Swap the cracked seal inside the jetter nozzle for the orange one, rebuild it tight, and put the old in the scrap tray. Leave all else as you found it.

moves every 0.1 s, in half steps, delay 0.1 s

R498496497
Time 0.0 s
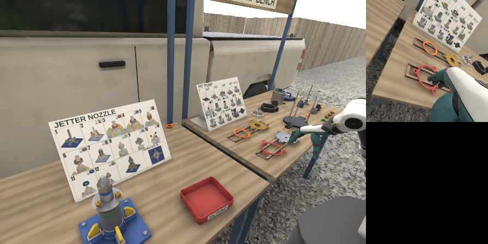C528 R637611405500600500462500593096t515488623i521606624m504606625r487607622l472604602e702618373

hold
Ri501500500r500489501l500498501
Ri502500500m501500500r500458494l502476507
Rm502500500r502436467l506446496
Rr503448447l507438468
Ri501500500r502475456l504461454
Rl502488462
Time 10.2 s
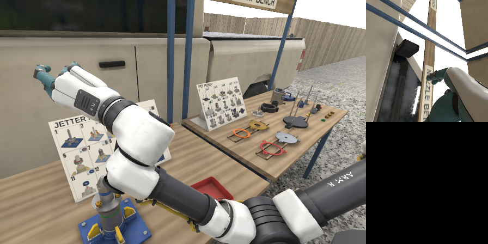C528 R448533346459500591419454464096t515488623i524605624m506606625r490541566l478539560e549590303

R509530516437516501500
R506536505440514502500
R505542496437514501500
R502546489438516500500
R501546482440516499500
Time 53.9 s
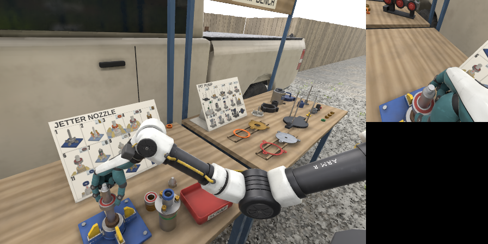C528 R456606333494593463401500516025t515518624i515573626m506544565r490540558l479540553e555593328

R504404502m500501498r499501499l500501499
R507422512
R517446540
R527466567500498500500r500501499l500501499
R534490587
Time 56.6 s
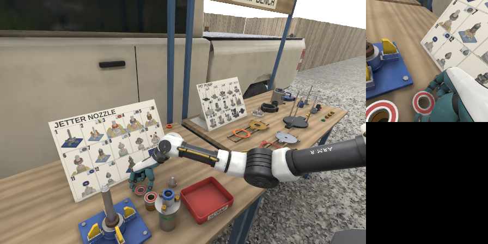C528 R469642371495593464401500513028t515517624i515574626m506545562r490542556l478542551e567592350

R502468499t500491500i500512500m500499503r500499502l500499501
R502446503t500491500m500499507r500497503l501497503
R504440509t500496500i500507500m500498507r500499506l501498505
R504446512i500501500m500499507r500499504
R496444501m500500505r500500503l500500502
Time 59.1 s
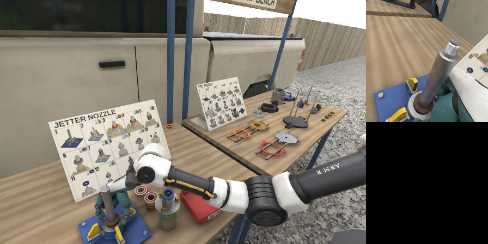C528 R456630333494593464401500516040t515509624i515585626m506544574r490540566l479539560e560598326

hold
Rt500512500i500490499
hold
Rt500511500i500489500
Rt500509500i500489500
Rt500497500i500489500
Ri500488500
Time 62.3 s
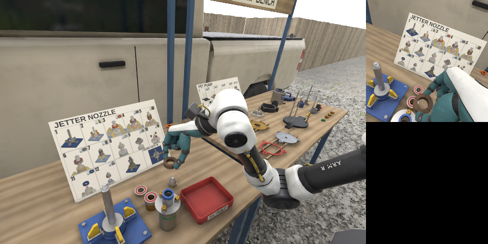C528 R501587350471593476436500577021t515520625i515568626m507545563r490542556l478542551e582605343

R584562523500536497500
R572578521499532498500
R562592517500528500500
R547602513502522499500
R532604506502516499500
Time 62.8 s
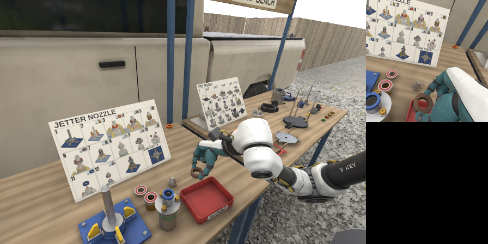C528 R521605357465593486464500593021t515520625i515568626m507545563r490542556l478542551e613608348

R520594503500510500500
R510576500
R503548500
R499522498
hold
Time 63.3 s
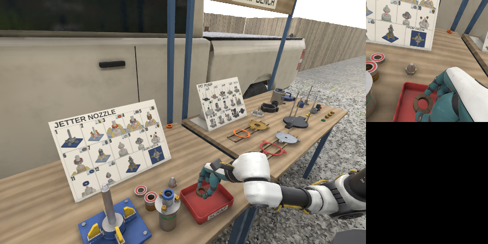C528 R527627359464593489471500596021t515520625i515568626m507545563r490542556l478542551e627610339

hold
R500496497
R499508498
R500530500
R500546500500502500500
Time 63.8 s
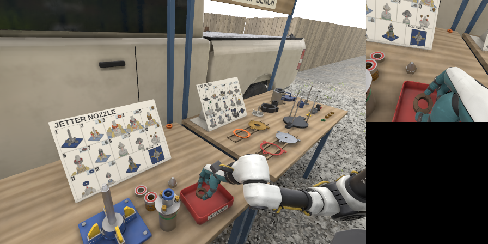C528 R526629359464593489471500596021t515520625i515568626m507545563r490542556l478542551e628611338

R500552500
R500546500
R500532500
R500518500
hold
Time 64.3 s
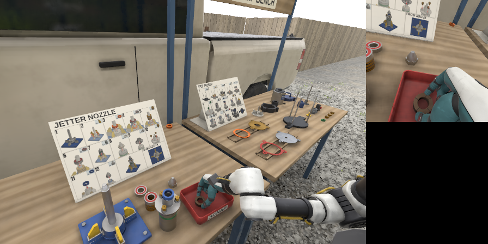C528 R527641360464593490472500596021t515520625i515568626m507545563r490542556l478542551e630612333

hold
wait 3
R496500498
R494500499
hold
hold
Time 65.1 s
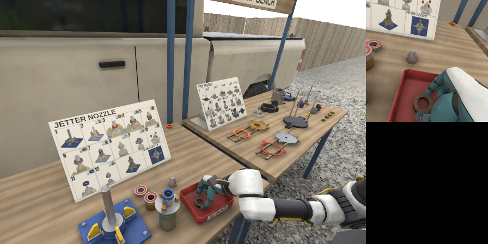C528 R526642360464593490472500596021t515520625i515568626m507545563r490542556l478542551e630612333

R499500498t502516497r500501500
Rt502512498i502489498
Rt501504499i501496499
R499498498t500499500i500501500r500499500
R499496498t499497500i499503500
R499492498t499495500i499505500
R499470498t500485499i500517499m500499505r500500503l500498504
R499446498t500489500i501514500m500498507r500499504l500499503
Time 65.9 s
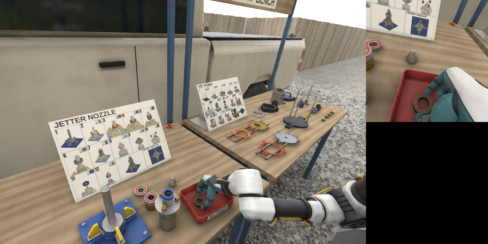C528 R526641360464593490472500596026t515517625i514572626m507545563r490542556l478542551e630612333

R499432498t500494500m500498508r500499507l501498506
R499430498t500501500i500502500m500500506
R496442505502502499500m500501504r500500504l500500503
R491454519502506499500r500500502l500500502
R485456543499516498500m500500502r500500502l500500502
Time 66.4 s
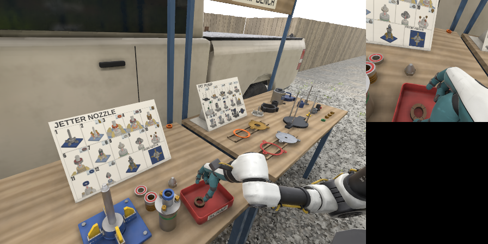C528 R526626361464593490472499596041t515508624i515585626m507543572r490541564l479540557e626610340

R476448569499524498500
R472446584502530499500
R469448590502532499500r500500501
R468450592500532500500
R470452588500530500500
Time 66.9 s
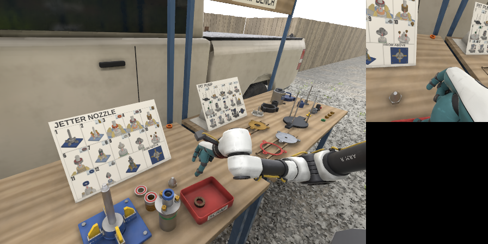C528 R520614379463593498494500600041t515509624i515585625m507543574r490540566l478540559e614599361

R474458576502528499500
R479466560502522499500
R486476542502516499500
R489482533502512499500
R487480537500514500500
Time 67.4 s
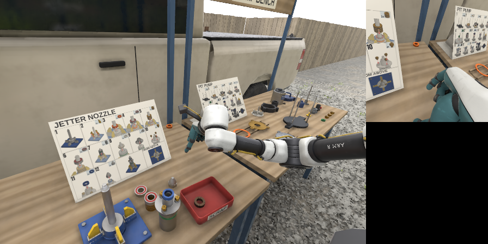C528 R514605398464593506516500599041t515509624i515585625m507543574r490540566l478540559e602592368

R484474549500518500500
R477464571500522500500
R471458586502526499500
R469454594502528499500
R468452595503526500500
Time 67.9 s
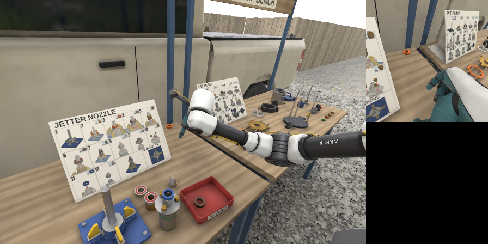C528 R508598415466594511533500595041t515509624i515585625m507543574r490540566l478540559e587588368

R471448596503522500500
R472448594503516500500
R475444595504504502500
R478446588502492503500
R484452573502488503500
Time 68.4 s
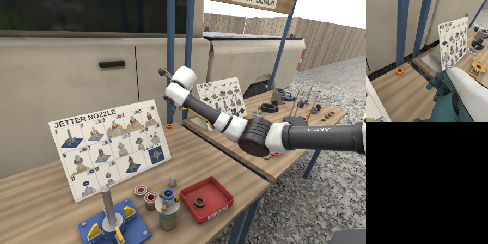C528 R500586440469594516547500588041t515509624i515585625m507543574r490540566l478540559e564573365

R490462554504486502500
R494478526
R500488507
hold
hold
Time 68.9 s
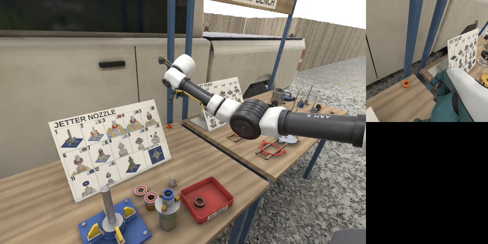C528 R497579452466593514539500592041t515509624i515585625m507543574r490540566l478540559e557560367

hold
hold
R505494496
R506492495
hold
hold
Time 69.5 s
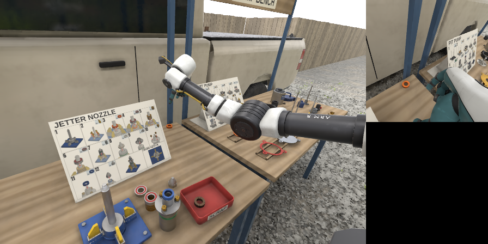C528 R497579452466593515540500592041t515509624i515585625m507543574r490540566l478540559e558561367

hold
B500499501
B499493501
B498485502
B498477502
B497469502
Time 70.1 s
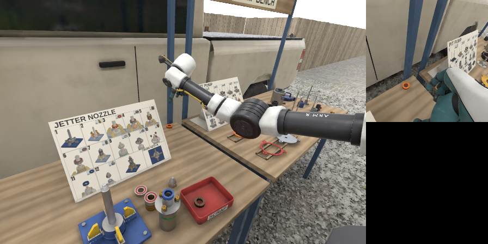C528 R497578455466593515539499592041t515509624i515585625m507543574r490540566l478540559e558561370

B496462503
B496458504
B496456504
B495454504
B495454504
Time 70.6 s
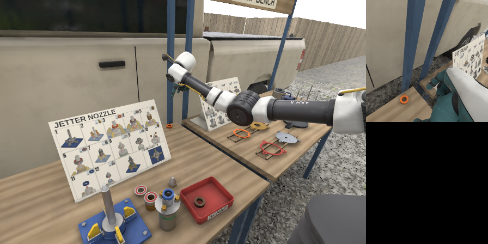C528 R498579475466593514538500592041t515509624i515585625m507543574r490540566l478540559e560561388

B496456504
B496461503
B496466503
B497473502
B498480502
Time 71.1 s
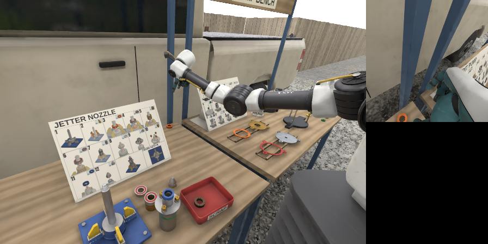C528 R498579495466593514537500593041t515509624i515585625m507543574r490540566l478540559e561561409

B499489501
hold
hold
hold
hold
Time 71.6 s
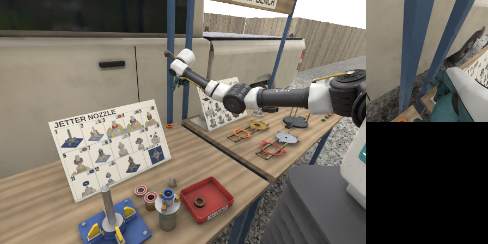C528 R498578497466593514537499593041t515509624i515585625m507543574r490540566l478540559e562561414

hold
hold
hold
hold
hold
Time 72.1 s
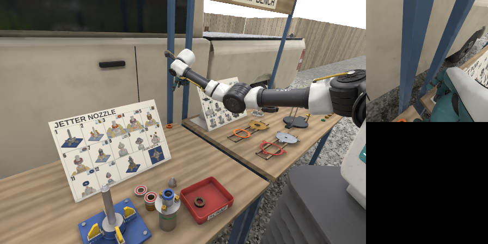C528 R498579498466593514537500593041t515509624i515585625m507543574r490540566l478540559e562561415

R502502496
R503514498e498514501
R503528498e498532504
R503542498e498548504
R502546499500500500500e499550506
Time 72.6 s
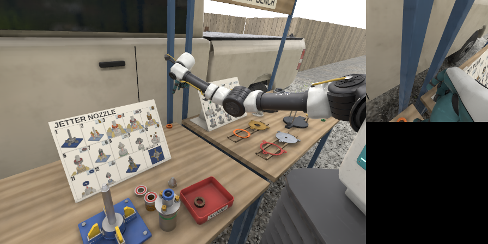C528 R498584498466593514537500593041t515509624i515585625m507543574r490540566l478540559e562565415

R502548496e501552504
R504540495e501548504
R505536496e499546506
R503538498e498546507
R503536498e496546505
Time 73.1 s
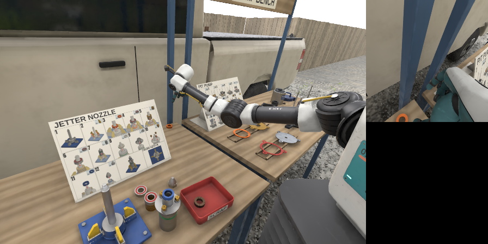C528 R498597498466593514537500593041t515509624i515585625m507543574r490540566l478540559e562579416

R503536498e498546507
R503538498e499548506
R502540496500500500500e499550506
R502536496e498548507
R503534498e499548508
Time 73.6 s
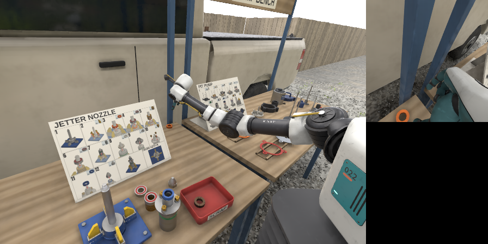C528 R498608498466593514537499593041t515509624i515585625m507543574r490540566l478540559e563592418

R503536498e500548510
R503538498e501550509
R503536498e501548509
R505532496e503548510
R505526496e501546512
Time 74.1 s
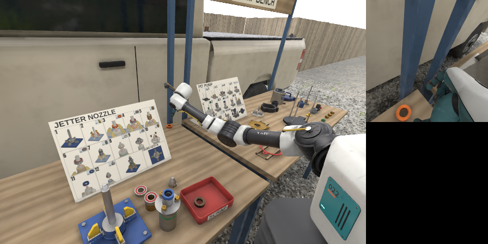C528 R498619498466593514537499593041t515509624i515585625m507543574r490540566l478540559e563606420

R503516498e497536510
R503500498
hold
hold
hold
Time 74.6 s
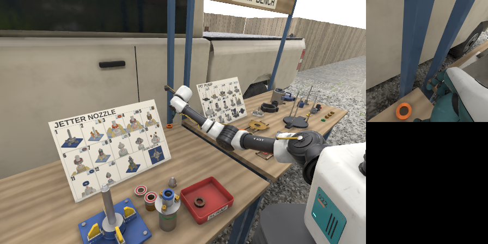C528 R498621498466593514537499593041t515509624i515585625m507543574r490540566l478540559e563613422

hold
R493510500501500502500t500503500i500497500
R486522501t500505500i500496500m500500499r500500499
R477536502500502503500t500502500i500497500m499500500r500499500
R472544506500504503500t500505500i501495500m500500499r500500499
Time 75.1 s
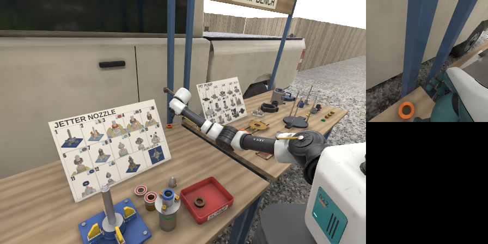C528 R496625498466593514537500593036t515512624i515582625m507543574r490540566l478540559e562613421

R468550506t500499500i500501500m500500501r500500501
R472550506i500501500
R482548503502502499500
R496542501
R502532499
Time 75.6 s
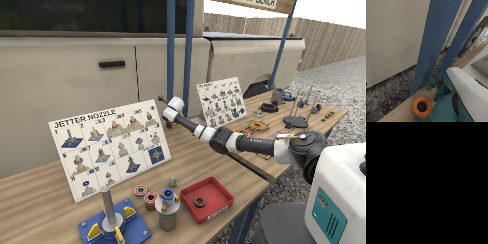C528 R489639500466593515539500592036t515511624i515582625m506543575r490540566l478540559e554612415

R503522498
R505510496
hold
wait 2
Rt499512500i500488500
R504500495
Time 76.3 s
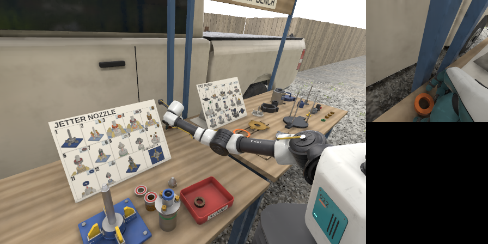C528 R489643500465593515539500592037t516511624i515582625m506543575r490540566l478540559e554614415

Rt499512500i500488500
R505500496t499510500i500487500
Rt499504500i500492500
Rt500503499i501494498m500500499r500500499
Rt500509497i501490496m500500497r500500497l501500498
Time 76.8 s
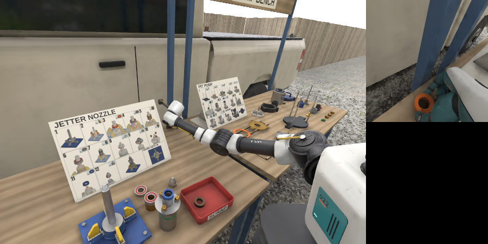C528 R489642500465593515539499592021t516521625i515570627m506543575r490540566l478540559e555614415

R504498495t501514497i502486496
R506484495t500514497i502487497m500500497r500500497l501500497
R514466492t500512498i502488498m500500497r500500497
R525448484500498500500t500507499i501492499m500500497r500500497l500500498
R532442469500494500500t500506499i500494499m500500497r500500497l500500498
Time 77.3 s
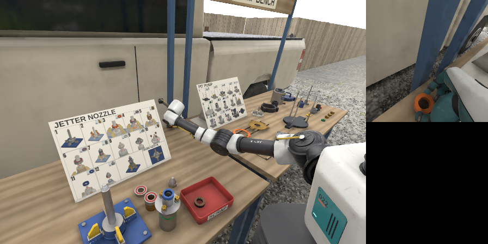C528 R490640500466593515539500592021t516521624i516569625m507543571r490540563l479540556e556615416

R526440447500482500500t501507499i500493498m500500497r500500497l500500498
R513440426498472501500t501509499i501490498m500500497l500501498
R501442413498464501500t501511498i501489497m500500497r500501498l500501498
R495446408499460498500t501513498i501488497m500500497r500501498l500501498
R490450408499458498500t501514497i501487497l500501498
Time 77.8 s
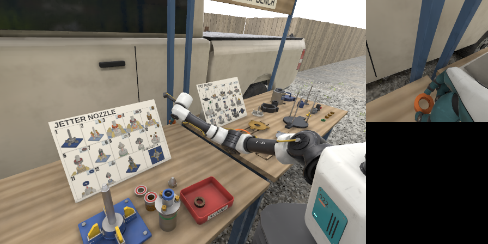C528 R494626485463592509522500597021t516521624i515569625m507544566r490540559l479540553e571619424

R489450409498460501500t501515497i502486497m500501498r499501498
R488452412498460501500
R489452414497460500500m500501499r499501499
R490460428497468500500r500502499
R493468446498476501500
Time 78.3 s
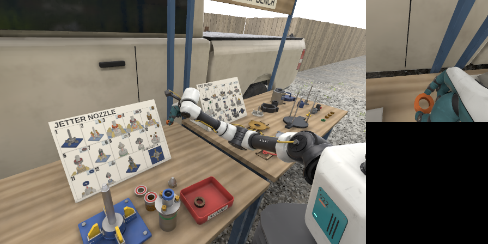C528 R491614462463593495487500599021t516521624i515569625m507545563r490542557l478541551e579616429

R495482469500486500500t501512498i501488497
Rt501507499i501493498
Rt501506499i501494499
Rm500500501r500499501l500500501
R503494498
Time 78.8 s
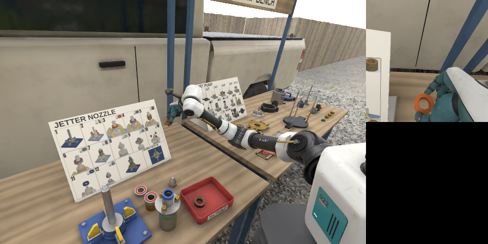C528 R490611455464593491476500597022t516521624i515570625m507545563r490543556l478541551e579616429

Rm500500502
R503492498
R502482499e498490497
R502468499e497480492
R503454498500500503500e495470486
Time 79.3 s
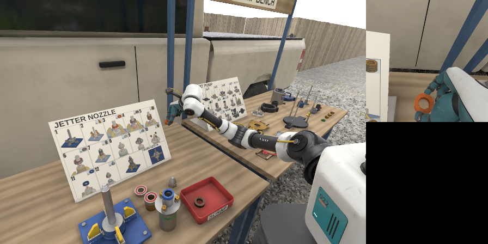C528 R490610455464593491476500597022t516521624i515570626m507545565r490542557l478541552e578615429

R504450495e490468483
R503442498e483464480
R500446497e484464482
R500454497e490464483
R500458497e494464485
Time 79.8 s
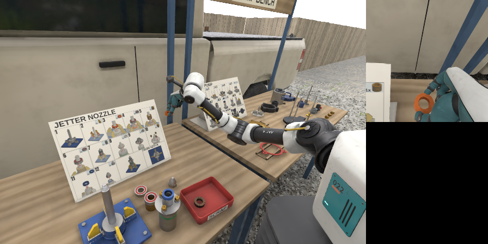C528 R490596455462592490476500597022t516521624i515570626m507545565r490542557l478541552e575606424

R502456499e495460486
R503454498e496460488
R503458498e497462490
R500460497e497464490
R500460497e497462490
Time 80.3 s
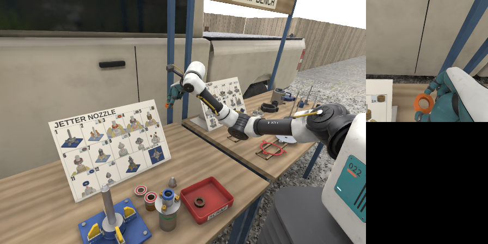C528 R490586455463592490476500597022t516521624i515570626m507545565r490542557l478541552e573596421

R500458497e497460490
R502456499e499458491
R500456497e499458491
R500458497502500499500e500458493
R500458497e500456493
